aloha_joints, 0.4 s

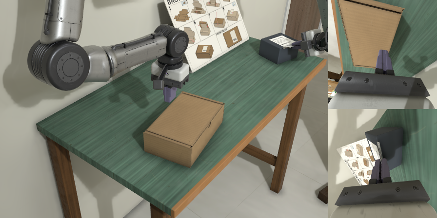R joints -11 50 -101 35 -82 -79 107, 54 -633 88, 88 -7 -46, -46 4 -89, 2. L joints -14 28 -82 116 -10 -86 18, -8 63 157, 0 0 -100, 92 40 0, 0. Torso joints 660. Base. Camera -743 647 770, 65 -50 -58, -61 -79 -1
[-0.236, 0.493, -1.440, 2.022, -0.172, -1.509, 0.309, 0.00, -0.185, 0.881, -1.755, 0.619, -1.426, -1.372, 1.865, 0.03, 0.660, 0.000, 0.000, 0.000]

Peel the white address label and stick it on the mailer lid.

[-0.237, 0.493, -1.440, 2.023, -0.173, -1.509, 0.309, 0.00, -0.160, 0.931, -1.805, 0.716, -1.393, -1.382, 1.824, 0.00, 0.659, 0.000, 0.000, 0.000]
